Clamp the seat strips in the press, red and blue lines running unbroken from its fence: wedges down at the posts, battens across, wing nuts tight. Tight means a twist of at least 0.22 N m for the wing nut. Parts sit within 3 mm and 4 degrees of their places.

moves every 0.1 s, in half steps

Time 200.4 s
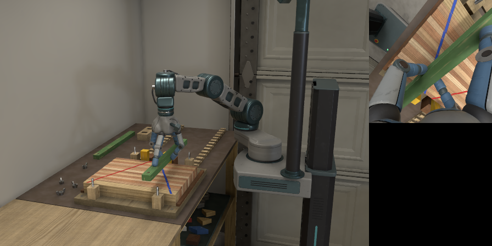C517 R484641604500600500405500531026t500478656i619500642m500523657r381500642e525584656

R542522485
R536522486
R522514493
hold
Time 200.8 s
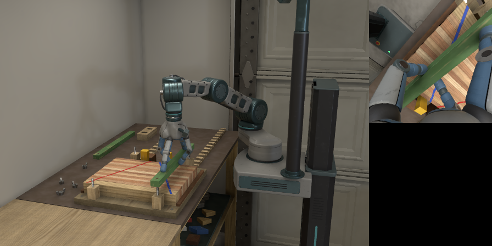C517 R490644602500600500405500531026t500478656i619500642m500523657r381500642e529588654

hold
hold
R500500500
R501504498501500503500
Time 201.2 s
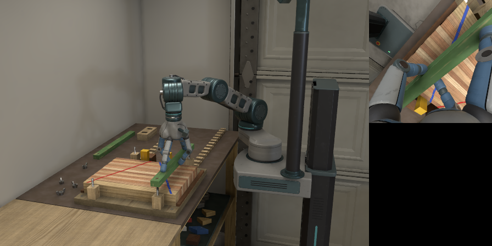C517 R490644602500600500405500531026t500478656i619500642m500523657r381500642e529588654

R504508498501500506500
R504510498501500506500t500518491m500468480
R501510498
R500512500502500501500
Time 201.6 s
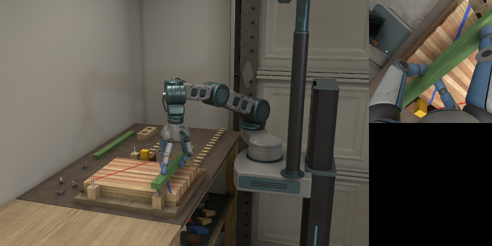C517 R490647602497600501405497531026t500478656i619500642m500523657r381500642e531592653

R499512502
R500510500
R500510500
R500510500e494510498
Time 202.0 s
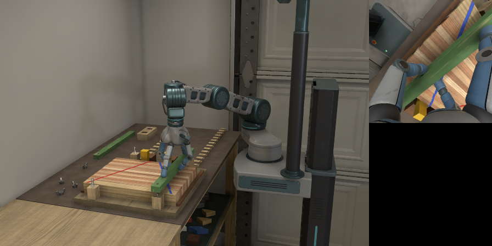C517 R490649602497600501405497531026t500478656i619500642m500523657r381500642e531595653

R502510501e494512498
R500512500
R500512500
R500510500
